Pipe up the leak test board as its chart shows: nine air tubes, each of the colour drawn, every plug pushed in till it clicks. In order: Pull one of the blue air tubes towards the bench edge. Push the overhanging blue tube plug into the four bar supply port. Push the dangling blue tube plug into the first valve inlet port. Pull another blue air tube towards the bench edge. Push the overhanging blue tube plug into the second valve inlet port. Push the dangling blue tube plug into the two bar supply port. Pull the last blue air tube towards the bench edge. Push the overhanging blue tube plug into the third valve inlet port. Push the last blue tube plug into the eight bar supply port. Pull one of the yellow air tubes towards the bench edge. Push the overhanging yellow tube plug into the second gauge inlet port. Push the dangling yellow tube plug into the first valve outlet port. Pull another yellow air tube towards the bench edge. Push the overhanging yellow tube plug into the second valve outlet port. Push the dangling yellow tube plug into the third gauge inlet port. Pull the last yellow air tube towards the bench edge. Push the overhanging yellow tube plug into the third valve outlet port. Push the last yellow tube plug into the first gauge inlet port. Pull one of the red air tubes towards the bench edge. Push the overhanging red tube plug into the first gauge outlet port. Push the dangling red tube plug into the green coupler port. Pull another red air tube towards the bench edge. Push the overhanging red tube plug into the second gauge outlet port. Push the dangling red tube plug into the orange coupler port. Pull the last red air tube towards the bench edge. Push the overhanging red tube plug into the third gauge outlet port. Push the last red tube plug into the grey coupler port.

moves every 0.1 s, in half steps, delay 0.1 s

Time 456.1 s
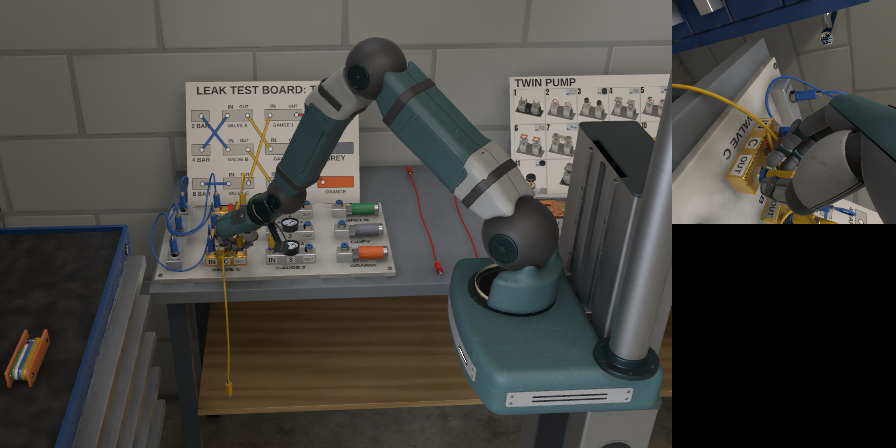C531 R448733618501583555400499504019t515529624i524562625m506565625e515614560

Ri500508501
R499500502t500502500
R499498506496502498500m501499500
R498494508494504499500i501503501m500498500
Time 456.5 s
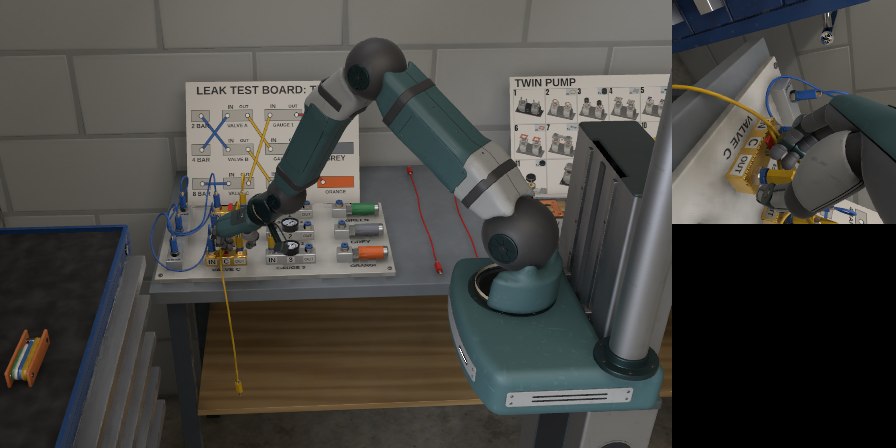C531 R448733618501583555400499504026t515527625i523568625m507568625e515614560

R498486508494506499500i501502501
R499482506494504499500i501501500m500497499
Rm500497499
Ri500499500m500497499
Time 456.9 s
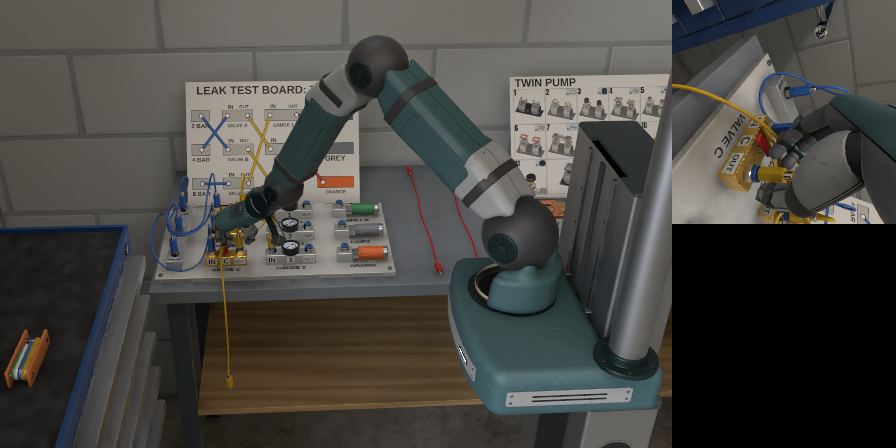C531 R448730619504585552400500507025t515528625i524569626m507567626e516613560

hold
Rm499497500
R500498500
Ri500500501
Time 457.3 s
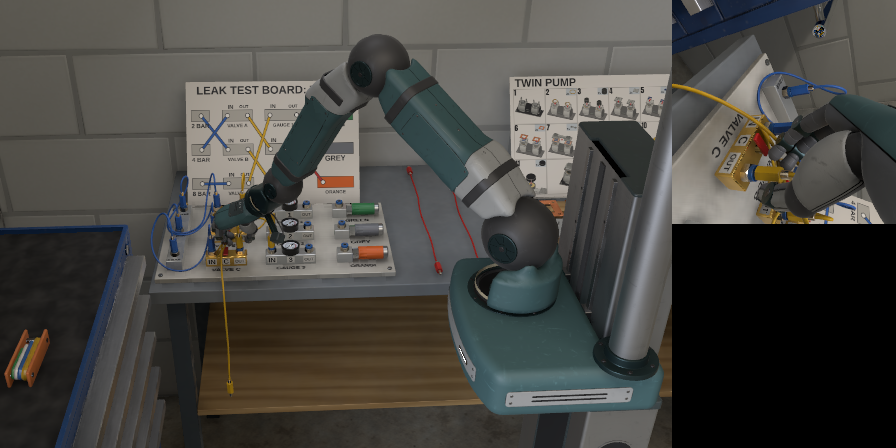C531 R448730619504586551400500508023t515528625i524566625m507565625e516612560

hold
hold
R499506502i500500499m500500499
R498510504t500506500i500492500m500494500
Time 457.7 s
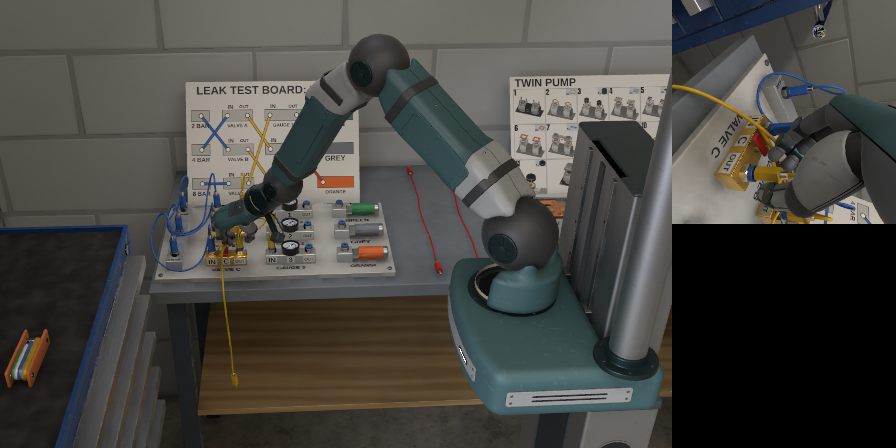C531 R448730619504586551400500507022t515528625i524566626m506564625e516612560

Ri500493499m500495500
Rt500506500i500494500
Rt500501499i500493499m500495500
hold
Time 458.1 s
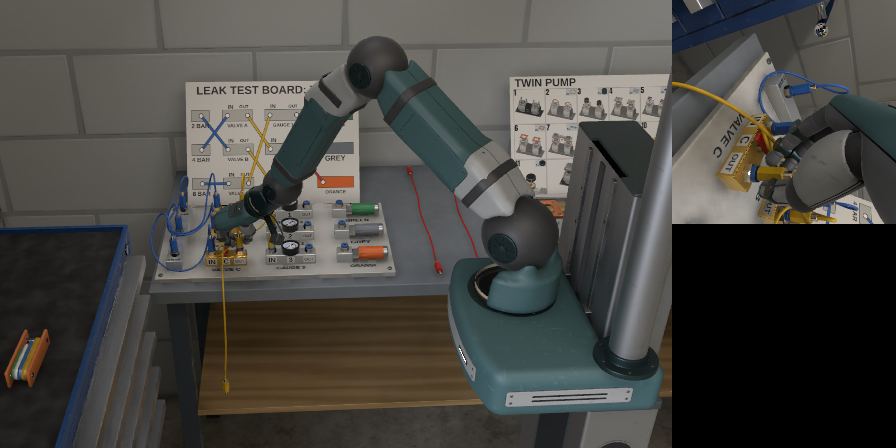C531 R448731619504586551400500508011t515532625i524558626m506559625e516613560

Ri500498500m500495500
Rt500501500i499500500m500495500
Rt500501500m500495500
Rt501504499i499496499m500498499
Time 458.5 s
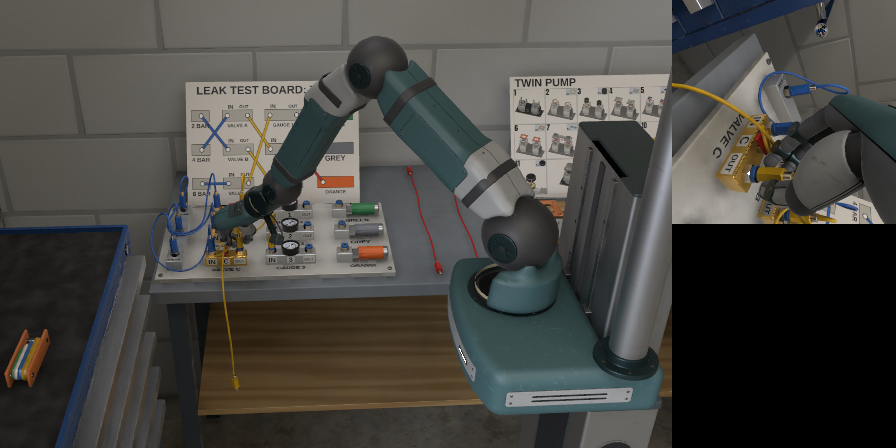C531 R448731619504586551400500508009t515531625i524556626m506555626e516613560

Rt501510497i499493498m500496497
Rt501512497i499493498m500495497
hold
hold
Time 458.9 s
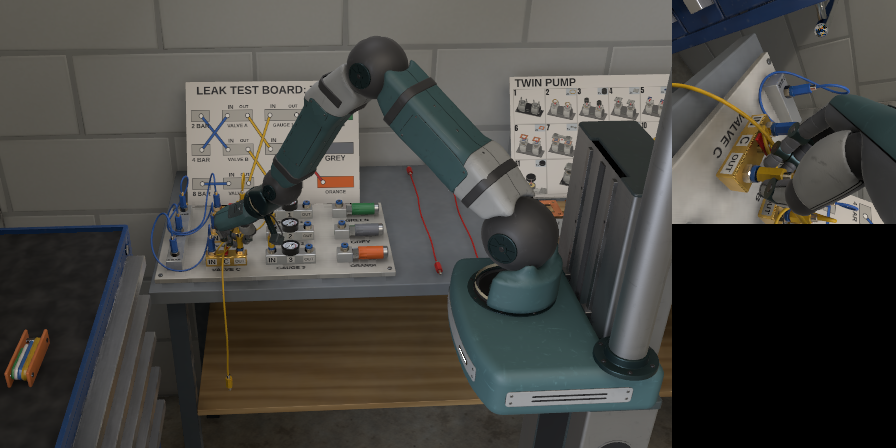C531 R448731619504586551400500508007t515532624i524555626m507554625e516613560

Ri499493498
Rt501511497
R504502502
hold
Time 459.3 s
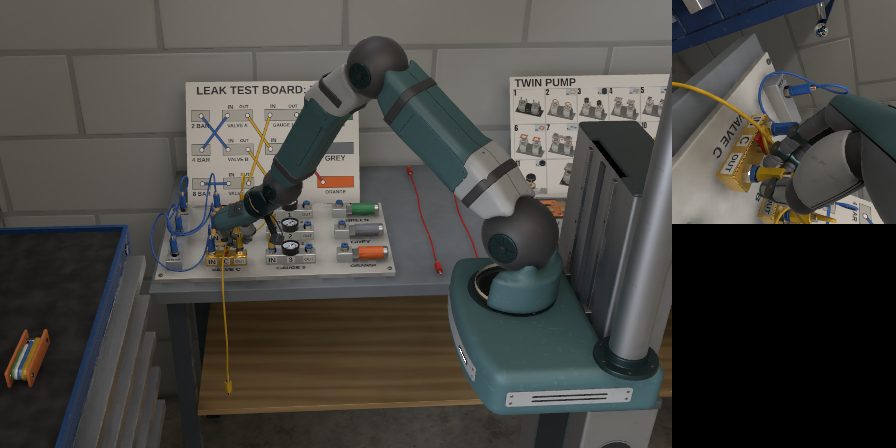C531 R448731619504586551400500508007t515532624i525555626m507554626e516613560

Rt501512496m499494497
R502502501500500500500t501513496i497492497
Rt501515496i497491497m499493497
hold
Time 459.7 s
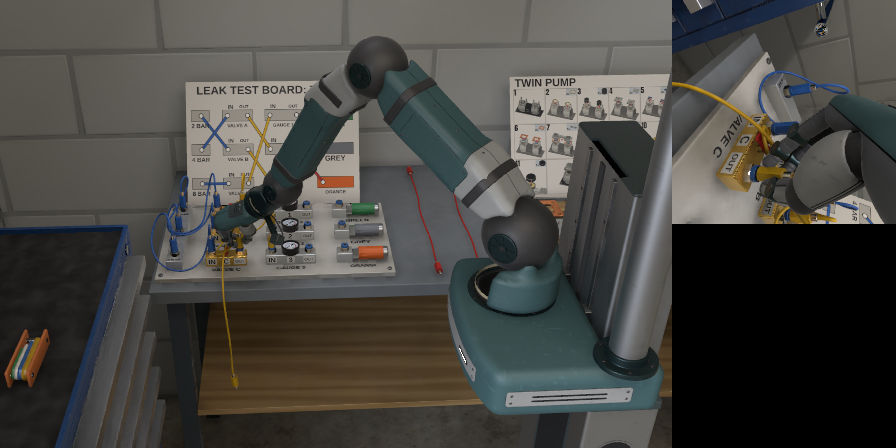C531 R448731619504586552400500508006t515533624i525555626m507554626e516613560

Rt502518495i497490496m499492496
R504502502t503527490i496485494m499487493
R504504502t504530488i496483493m499485492
R504508502t504530487
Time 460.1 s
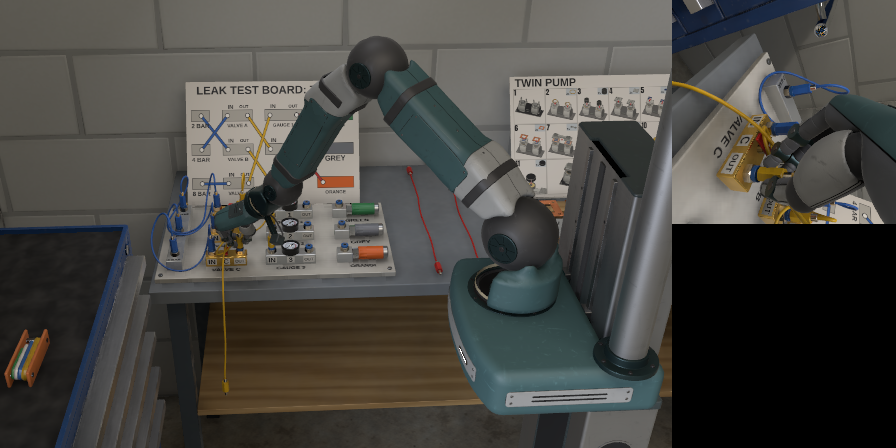C531 R448731619504586552400500508005t515534625i524555626m507554626e516613560

R504512502
R503516504
R503518504
R503522504
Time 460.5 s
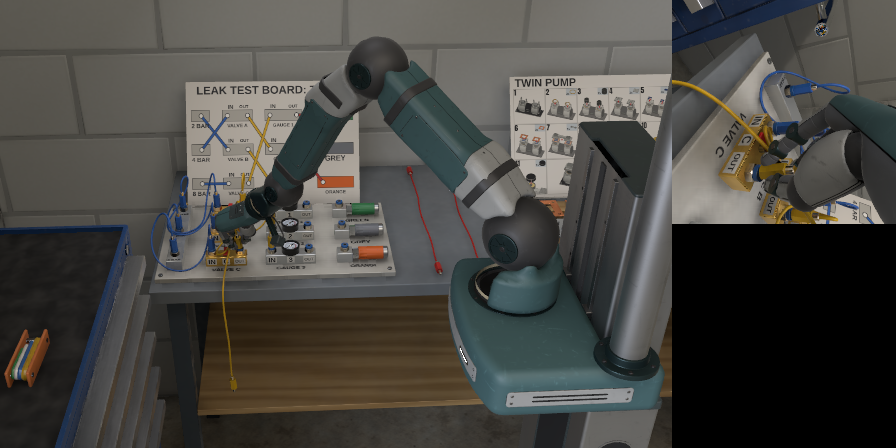C531 R448731619504586552400500508000t513538623i527555627m503546622e516614561

R504526505
R505528503
R505530503
R505530503
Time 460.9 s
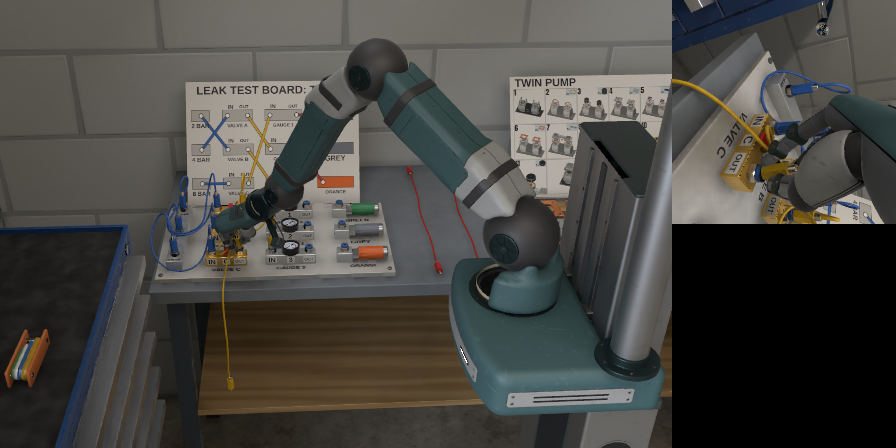C531 R448732619503585552400499508000t511539623i527555626m503546622e515615561

R507530504497500496500
hold
hold
R496504503500500500500
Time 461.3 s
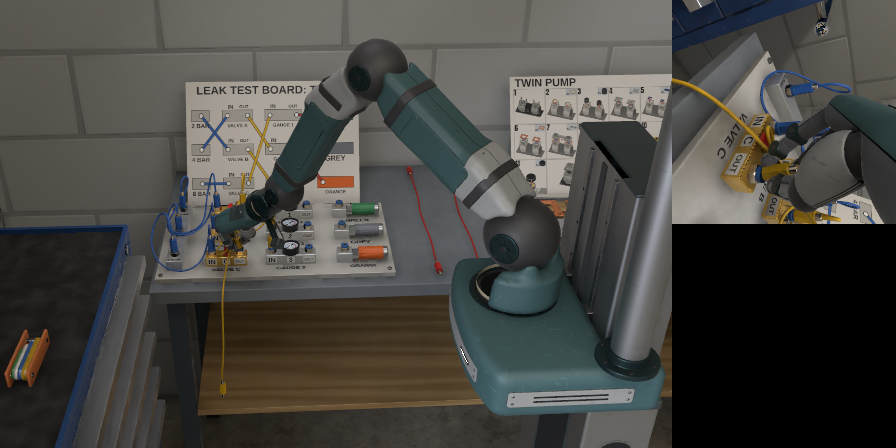C531 R448732619503585552400498508000t511539623i527554626m503546622e515615561

hold
hold
hold
hold
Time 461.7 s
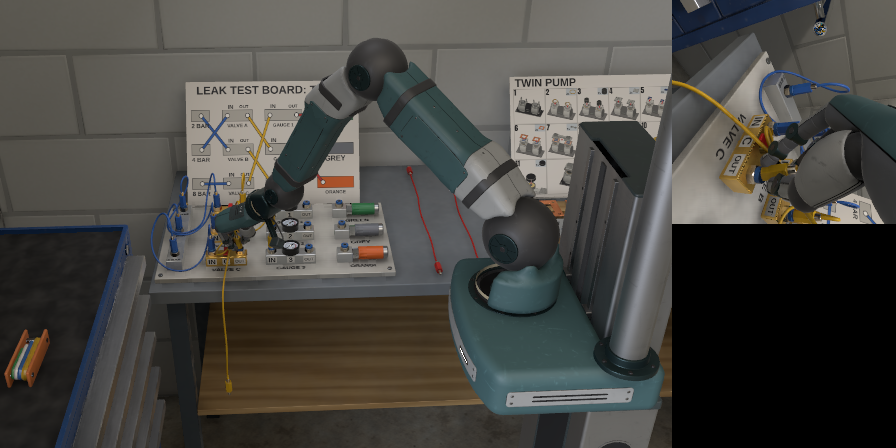C531 R448732619503586552400498509000t511538623i527554626m503545622e515614561

R497502501500500500500
hold
R497502501
hold
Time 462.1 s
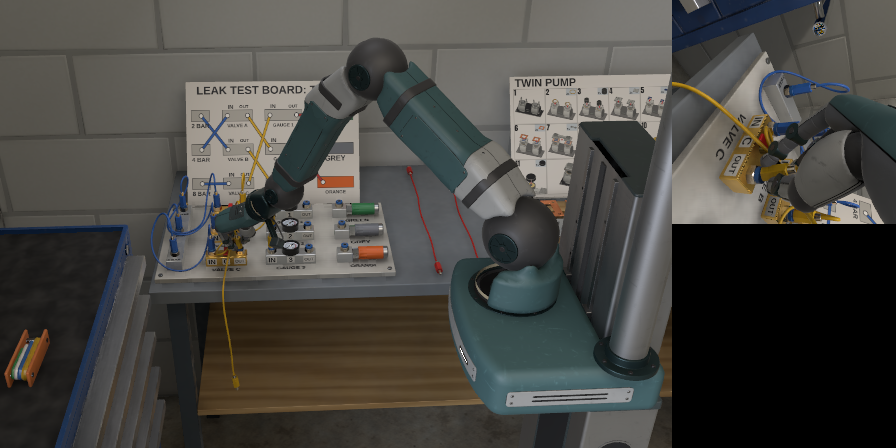C531 R448732619503586551400498509000t511538623i527554626m503545622e515614561

hold
Rt507523491i494485494m502495497
Rt505512496i496493497m502503500
Rt504498500i497504499m502513502
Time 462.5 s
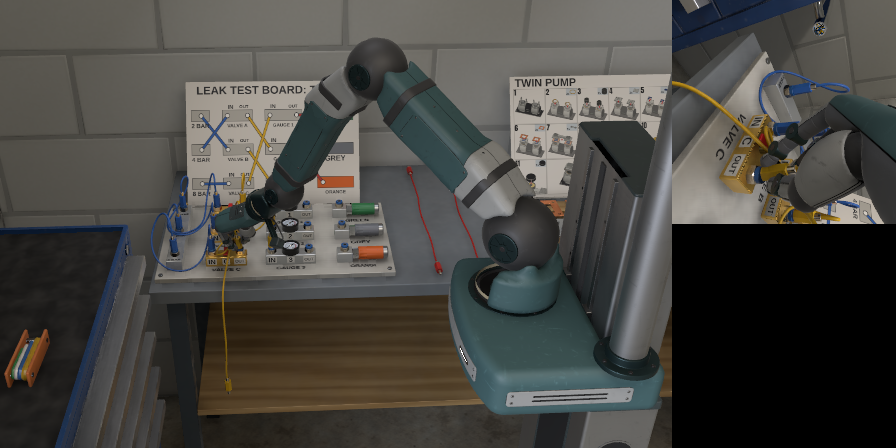C531 R448732619503586552400498509000t511538623i527554626m503546622e515614561

Rt503493501i496509499m502515502
Rt504492501i497509499m502517503
Rt505494501m502513502
Ri499505500
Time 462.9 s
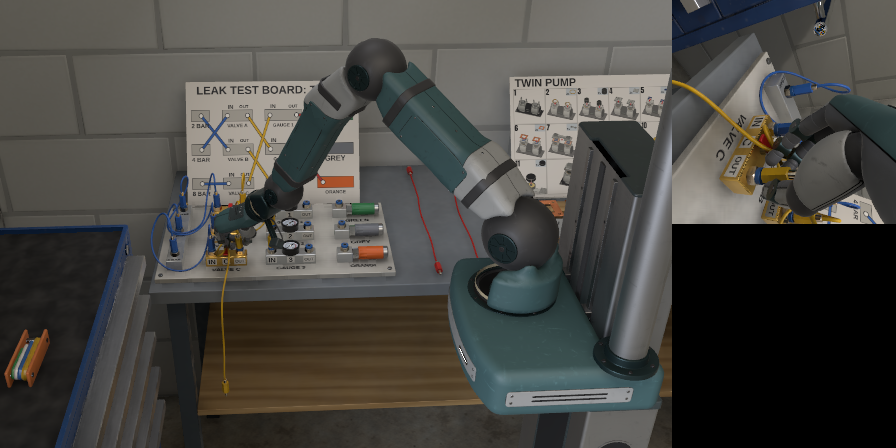C531 R447732619503586552400498509016t514530624i524561625m506562625e515614561

R501500503t501500500i499504500m501506501
Rt499502500i500503501m501503501
hold
R499500502m500500501
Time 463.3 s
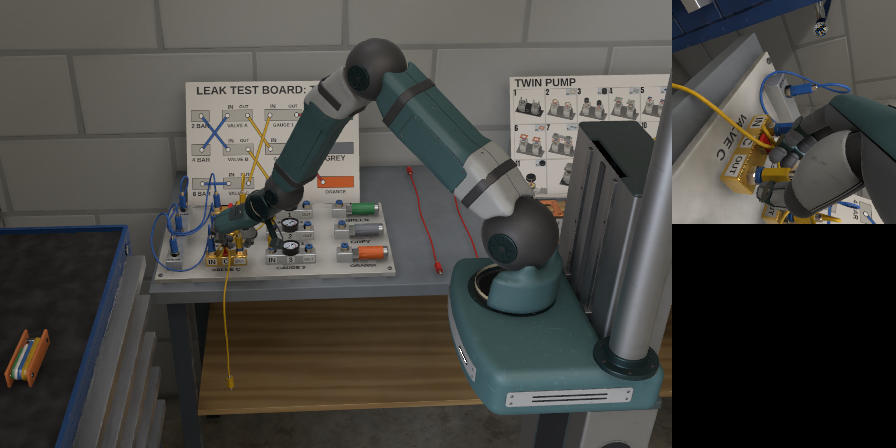C531 R448732619503586552400498509021t516529624i523564625m507567625e515614561

hold
Ri501500500m499499500
Rt500496500i501505500m499504500
R502500496499498497500
